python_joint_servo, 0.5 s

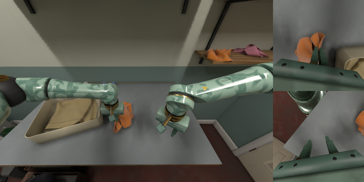R joints 116 36 -117 129 -111 82 -83, 358 -138 149, 0 -1 -100, 53 85 -1, 46. L joints 99 30 -109 103 112 -85 98, 456 122 87, 0 0 -100, 0 100 0, 5. Torso joints 330. Base. Head 0 40. Camera 154 0 556, 77 0 -64, 0 -100 0
right.servo_j([2.019, 0.629, -2.042, 2.248, -1.942, 1.425, -1.441])
right.gripper.move(0.046)
left.servo_j([1.727, 0.527, -1.911, 1.801, 1.953, -1.481, 1.710])
left.gripper.move(0.005)
torso.move(0.330)
base.move(0.000, 0.000, 0.000)
head.move(0.001, 0.698)

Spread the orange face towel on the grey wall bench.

right.servo_j([1.926, 0.502, -1.996, 2.159, -1.987, 1.415, -1.185])
left.servo_j([1.769, 0.618, -1.957, 1.867, 1.954, -1.445, 1.983])
left.gripper.move(0.004)
